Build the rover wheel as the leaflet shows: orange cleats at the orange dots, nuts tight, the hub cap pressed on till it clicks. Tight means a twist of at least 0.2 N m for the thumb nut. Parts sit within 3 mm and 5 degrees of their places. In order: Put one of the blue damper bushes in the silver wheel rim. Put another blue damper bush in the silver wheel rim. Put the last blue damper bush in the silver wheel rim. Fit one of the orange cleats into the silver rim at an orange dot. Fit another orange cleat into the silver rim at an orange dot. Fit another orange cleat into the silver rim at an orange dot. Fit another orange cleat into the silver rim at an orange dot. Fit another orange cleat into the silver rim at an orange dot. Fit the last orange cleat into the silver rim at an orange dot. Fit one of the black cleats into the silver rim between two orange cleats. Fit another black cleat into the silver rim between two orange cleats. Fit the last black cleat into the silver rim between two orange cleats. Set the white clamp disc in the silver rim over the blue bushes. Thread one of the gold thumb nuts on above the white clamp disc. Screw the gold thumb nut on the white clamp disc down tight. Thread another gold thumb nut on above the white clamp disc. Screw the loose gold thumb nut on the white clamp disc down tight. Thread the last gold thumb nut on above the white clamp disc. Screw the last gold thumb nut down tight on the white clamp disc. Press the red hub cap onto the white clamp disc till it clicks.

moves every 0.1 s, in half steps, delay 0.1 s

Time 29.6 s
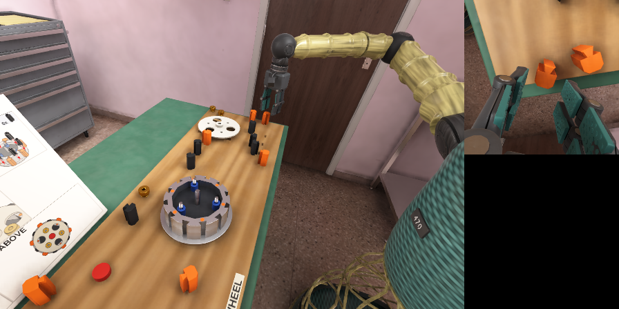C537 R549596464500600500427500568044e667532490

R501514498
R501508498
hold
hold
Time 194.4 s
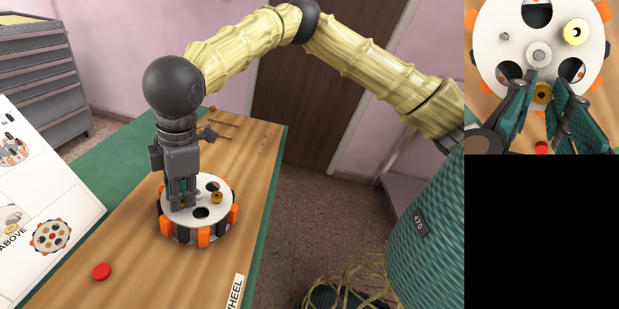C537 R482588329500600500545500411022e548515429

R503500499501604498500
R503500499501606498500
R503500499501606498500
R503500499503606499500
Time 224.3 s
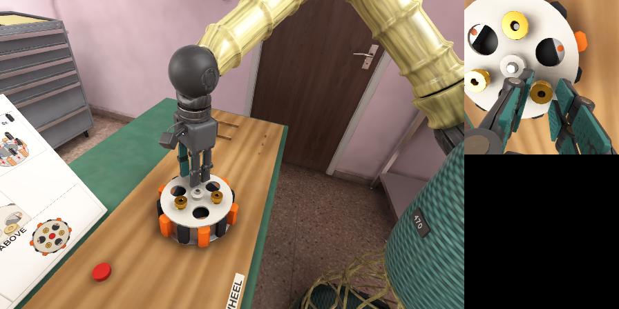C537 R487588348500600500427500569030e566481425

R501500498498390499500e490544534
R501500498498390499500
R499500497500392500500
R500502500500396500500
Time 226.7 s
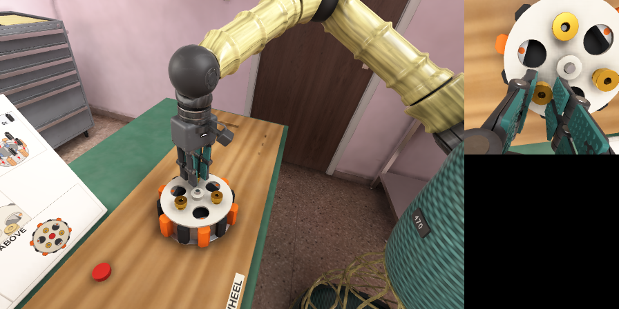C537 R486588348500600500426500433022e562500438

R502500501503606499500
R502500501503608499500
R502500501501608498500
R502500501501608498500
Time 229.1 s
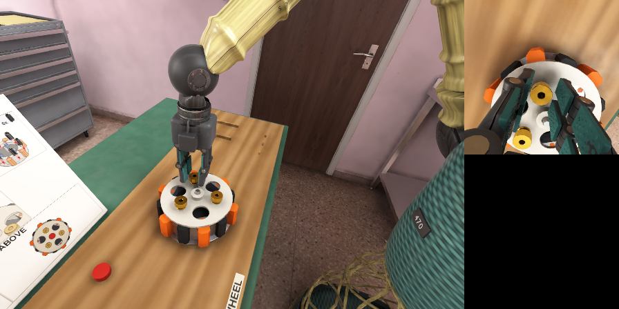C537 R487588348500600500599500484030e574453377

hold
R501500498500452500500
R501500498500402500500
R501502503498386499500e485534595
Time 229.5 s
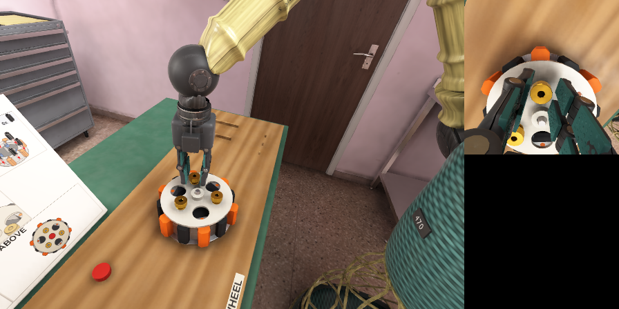C537 R487588348500600501600500509030e574454380

R499502502497386501500
R499500497499386502500e485542588
R501500498500386500500
R500500500498386499500e485548576
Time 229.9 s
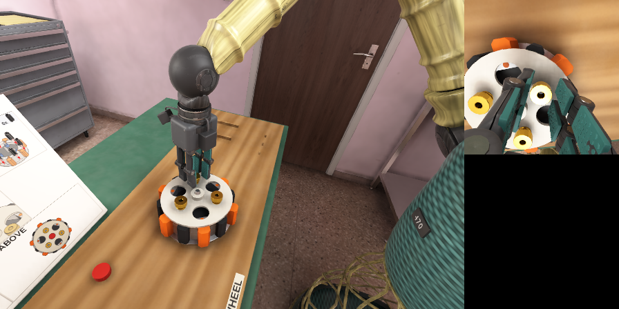C537 R487588348500600500547500588030e570465405

R500500500498386499500
R501500498500386500500
R500500500499386502500
R500500500498388499500e488552554
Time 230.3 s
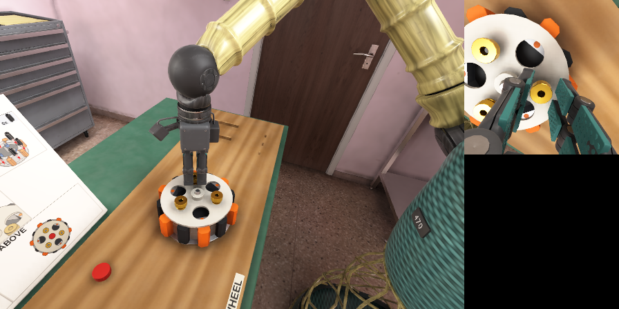C537 R487588348500600500462500593030e567477420

R500502500498390499500
R499500497500390500500
R499500497500392500500
R500500500498394499500e490544534
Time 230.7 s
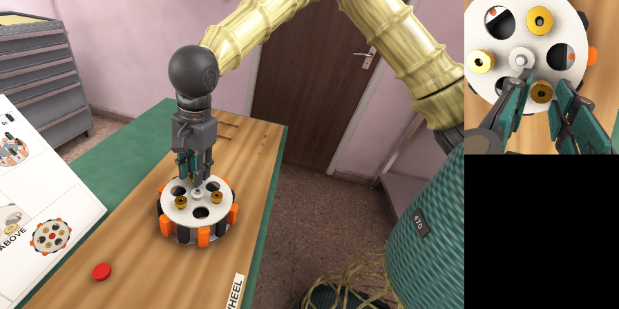C537 R487588348500600501410500543030e565485428

R500502500498394499500
R501500498500396500500
R501500498500396500500
R501500498498396499500
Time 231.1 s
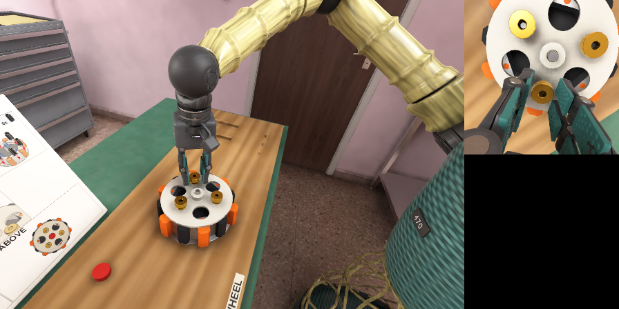C537 R487588348500600500406500465030e563495435

R500500500498396499500
R498502499499396502500
R499502497499396502500
R500500500500396500500
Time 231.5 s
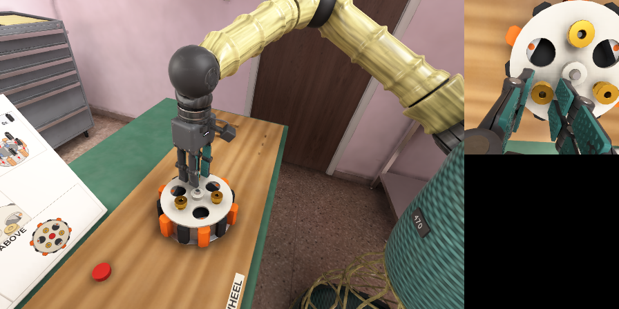C537 R486588348500600500460500408030e561504440

R500498500500396500500
R500500500500398500470
R501500498500432500500
R501500498500474500500
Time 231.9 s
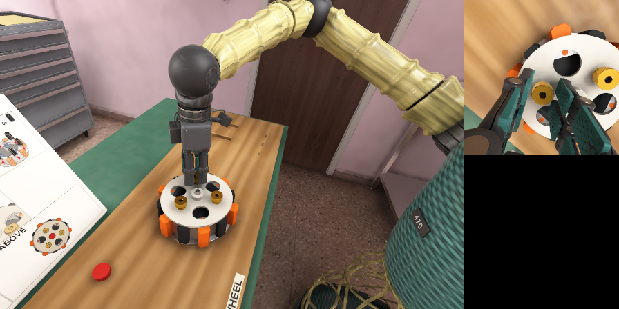C537 R486588348500600500534500406026e560511443

hold
hold
hold
R500500500500546500500
R500500500501590498500
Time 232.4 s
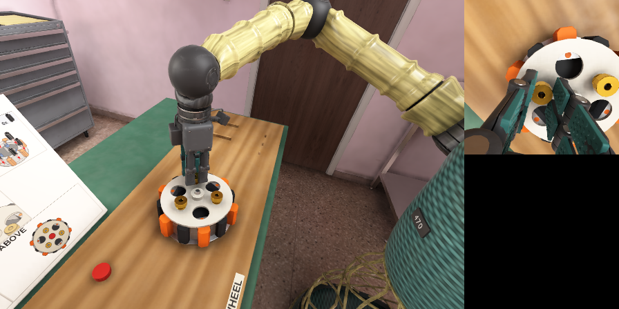C537 R487588348500600500539500408023e559512443

R500500500501604498500
R500500500503604499500
R502500501502604501500e508456479
R502500501502606501500
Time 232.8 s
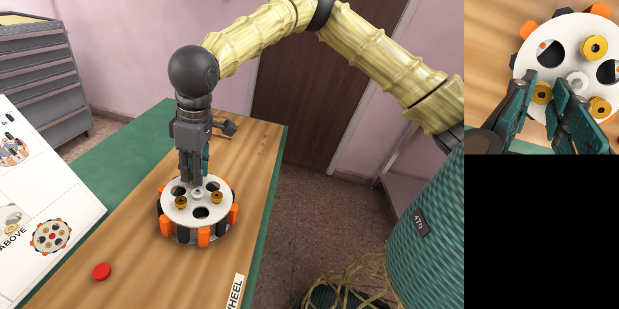C537 R486588348500600500468500405022e560506440

R502500501501604498500
R502500501501604498500
R502500501503604499500
R502500501503604499500
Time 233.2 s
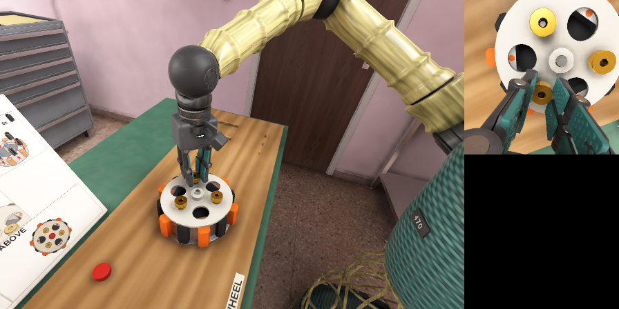C537 R486588348500600499406500467022e563495435

R502500501501606498500
R502500501501606498500
R502500501503608499500e510448461
R502500501503610499500
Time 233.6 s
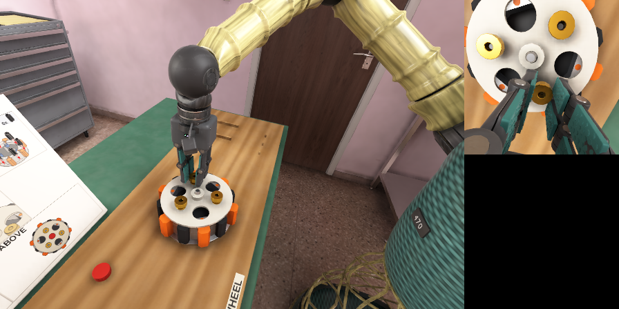C537 R486588348500600499407500536022e564488430

R502500501503610499500
R502500501503612499500e514446447
R502500501503614499500
R502500501503614499500e514444433
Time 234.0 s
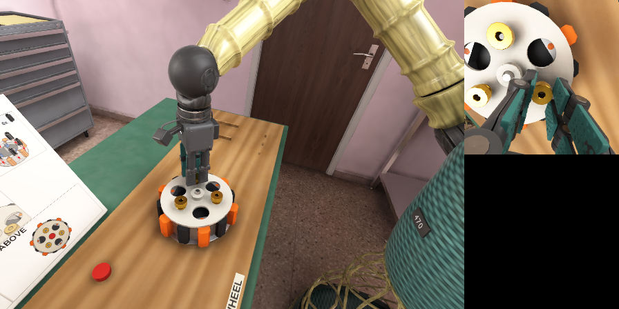C537 R486588348500600499465501594022e567477421

R502500501503614499500
R502500501503614499500e514446421
R502500501503616499500
R502500501504616498500e514452410
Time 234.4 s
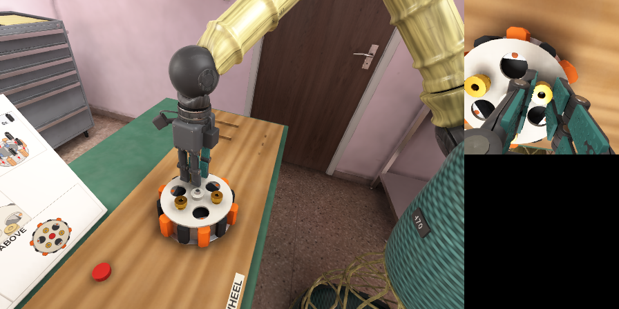C537 R486589348500600499549501587022e570466407

R501500503504614498500
R501500503503614499500e515460401
R501500503503612499510
R501500503503576499508
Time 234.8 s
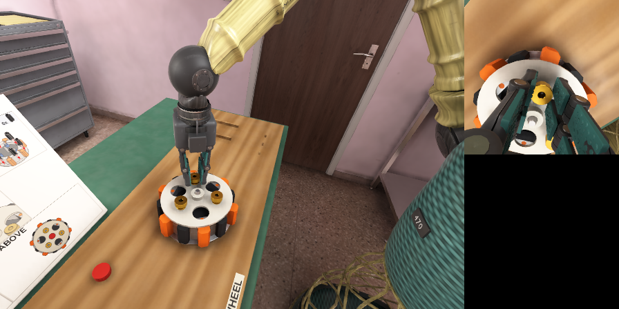C537 R486589348500600499600500507022e573455383

R499498502503530499500
R500498500
hold
hold
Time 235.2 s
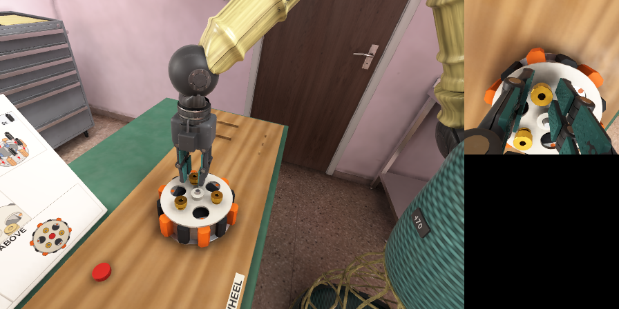C537 R486589348500600499599500483030e574454380

hold
hold
R500500500500452500500
R501500498500404500500e488524575
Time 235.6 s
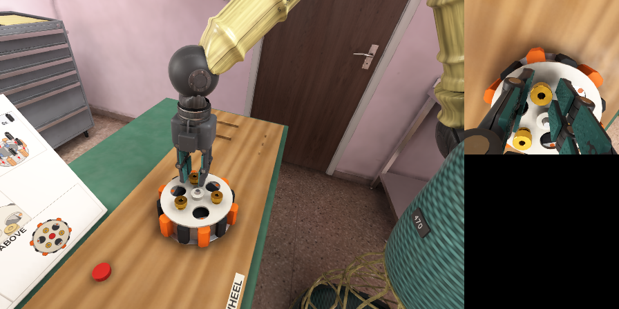C537 R487589348500600500599500483030e574454379

R501502503500388500500
R500502500500388500500e486538586
R499500497498390499500
R500500500498390499500e485544580
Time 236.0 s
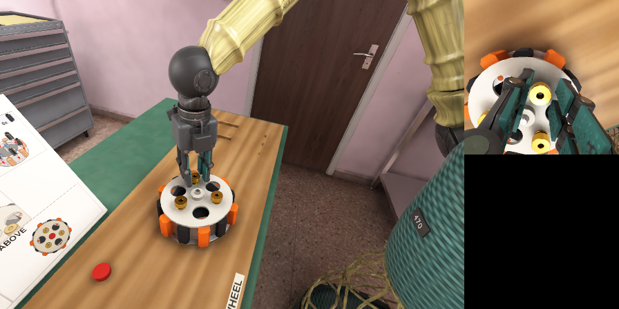C537 R487589348500600501581500558030e571461397

R499500502497388501500
R501500498499388502500
R501502498500388500500e488550561
R500502500498388499500
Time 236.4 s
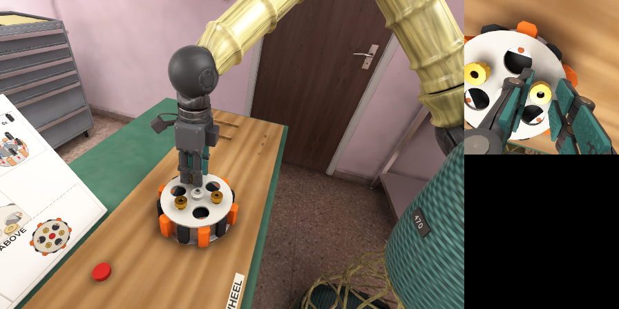C537 R487588348500600500509500600030e568471414

R500500500498390499500
R500500500500390500500e488548545
R501500498500390500500
R499500497498392499500
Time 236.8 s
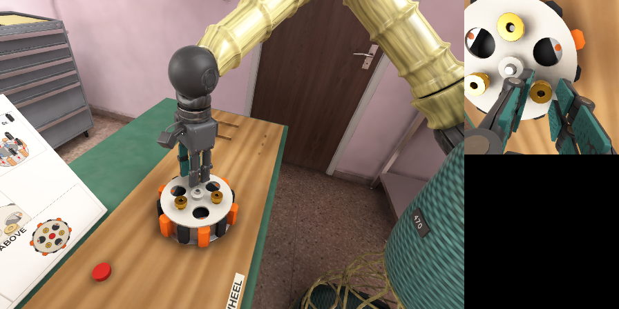C537 R487589348500600500431500572030e565483426

R500502500498394499500
R500502500500394500500e492540528
R501500498500394500500
R499498497498394499500
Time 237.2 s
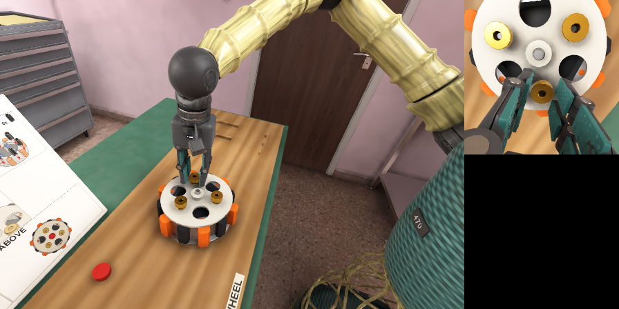C537 R487589348500600500400500499030e563493433

R500500500498394499500
R500502500500394500500
R501500498499394502500
R501500498498398499500
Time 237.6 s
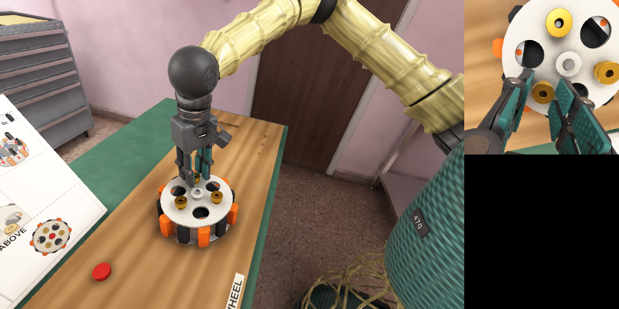C537 R487589348500600500432500426030e561502438

R500500500500400500500
R498500499500398500500
R501500498500410500470
R501500498500450500500
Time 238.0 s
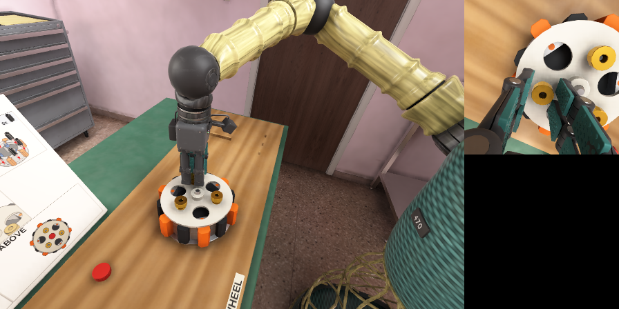C537 R486589348500600500513500401030e559511442

R500500500500486500500
hold
hold
hold
R500500500500544500500
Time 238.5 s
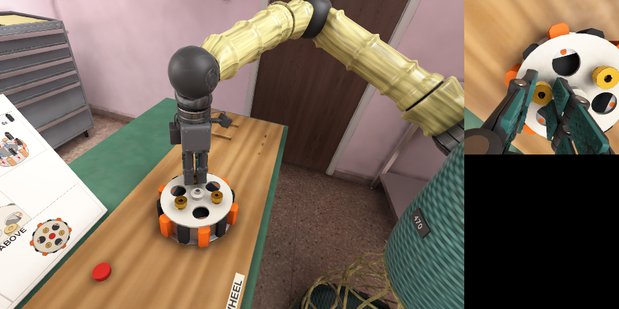C537 R487589348500600500526500403022e559512443

R500500500500588500500
R500500500502602501500
R500500500503604499500
R500500500501602498500e507458481
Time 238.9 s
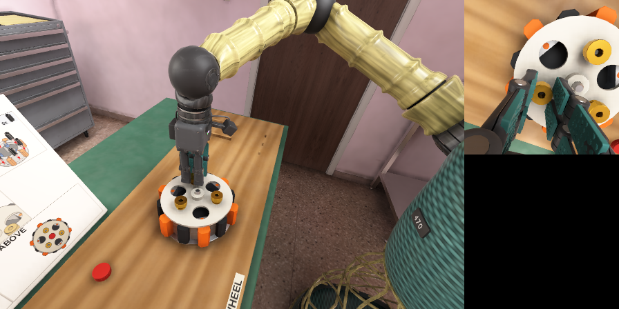C537 R487589348500600500465500406022e561505440

R500500500500602500500
R502500501503602499500
R502500501503602499500
R502500501503602499500
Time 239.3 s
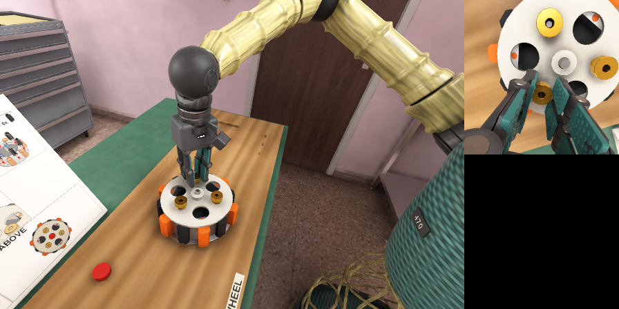C537 R486589348500600500409500458022e562496436

R502500501501604498500
R502500501501604498500
R502500501503602499500
R502500501503602499500
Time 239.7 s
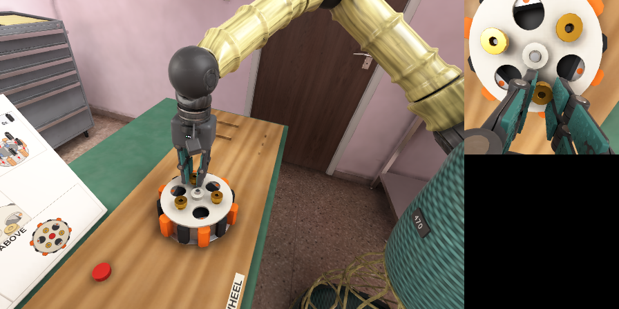C537 R486589348500600499403500526022e564490432

R502500501503602499500e511450460
R502500501503602499500
R502500501503598499500
R502500501503576499500
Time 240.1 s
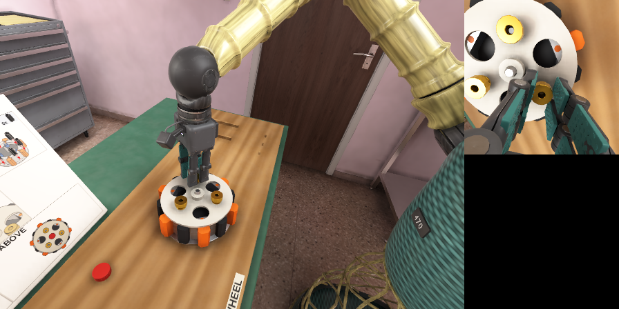C537 R486589348500600500458500591022e566478422

R502500501501554498500
R502500501501544498500e505476473
R502500501502540501500
R502500501502540501500
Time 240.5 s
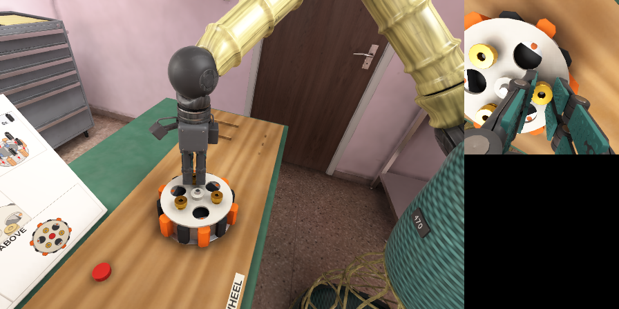C537 R486589348500600499495501600022e567474417

R502500501501540498500
R502500501501540498500
R502500501503542499500
R502500501503542499500
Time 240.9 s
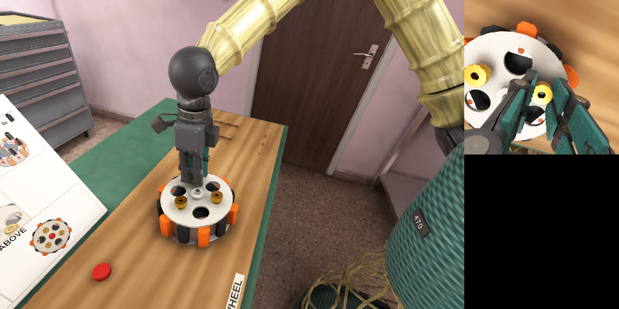C537 R486589348500600499526501597022e568470413

R502500501501540498500
R501500503500530500500
R501500503502518501500
R502500501503514499500
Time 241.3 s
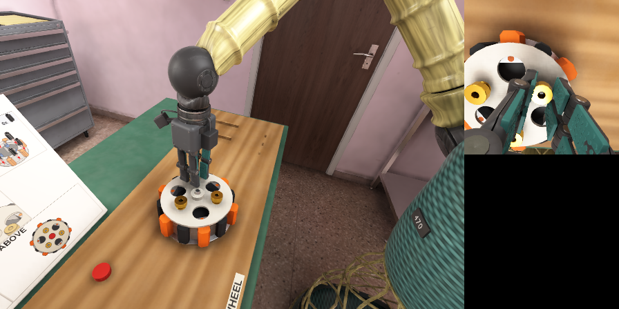C537 R486589348500600499551501586022e569467408

R502500501501514498500
R501500503500514500500
R501500503500516500500
R501500503501516498500e503488481
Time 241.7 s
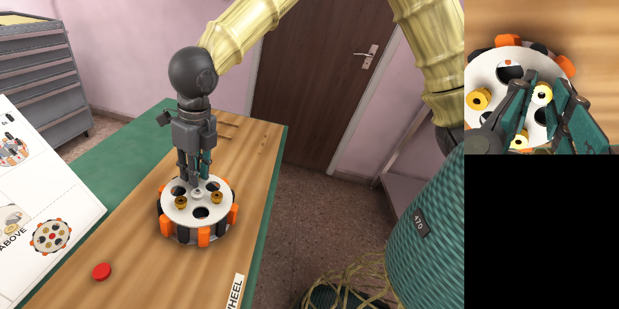C537 R486589348500600500560500580022e570465406

R502500501503514499500
R500500500500496500500e498504506
Re497510517
hold
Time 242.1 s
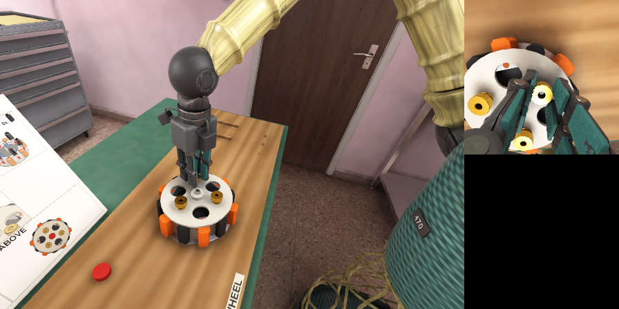C537 R486589348500600500564500577022e570464404

hold
hold
R500500500502500501510
hold
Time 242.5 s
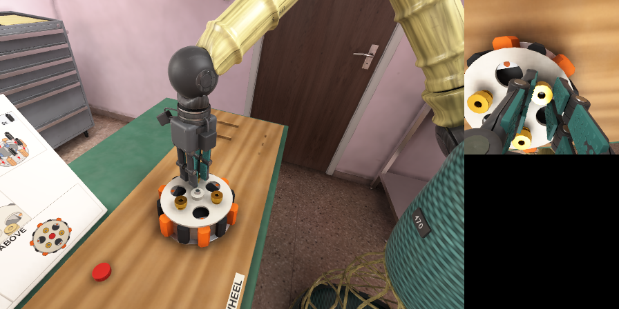C537 R486589348500600499563501578022e570465405

R500500500502500501500
hold
hold
hold
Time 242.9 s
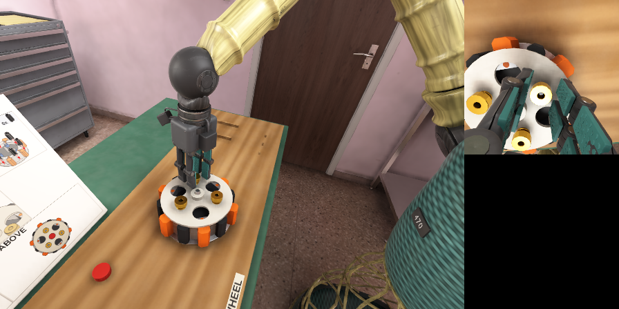C537 R486589348500600500563500577032e570464404

hold
R498480496
R491462487501500498517
R472464459
R447480426500502500500
